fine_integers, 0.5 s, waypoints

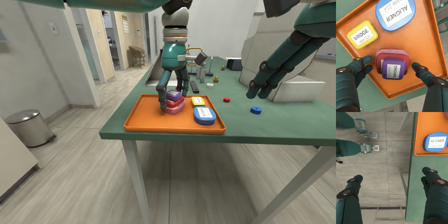R 337 -169 116, 0 0 -100, 100 -1 0, 126, tips 0 -75 145, 12 74 147, -12 74 147. L 543 -17 43, -1 0 -100, -83 55 1, 88, tips 0 53 145, 12 -52 147, -12 -52 147. Base. Head 0 32. Camera 198 0 201, 85 0 -52, 0 -100 0
33735,-16894,11619,-22336,-22036,-41,12610,0,-7481,14528,1152,7360,14659,-1151,7411,14674,54272,-1741,4288,14824,-27656,-83,8788,0,5326,14539,1151,-5161,14672,-1152,-5183,14665,0,0,0,-16,5499

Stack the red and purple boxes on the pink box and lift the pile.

33738,-16922,11598,-22334,-22035,-37,12610,0,-7484,14524,1151,7398,14645,-1152,7420,14711,54246,-1753,2246,14821,-27653,-90,8796,0,5320,14533,1152,-5169,14657,-1152,-5221,14662,0,2,0,-4,5499
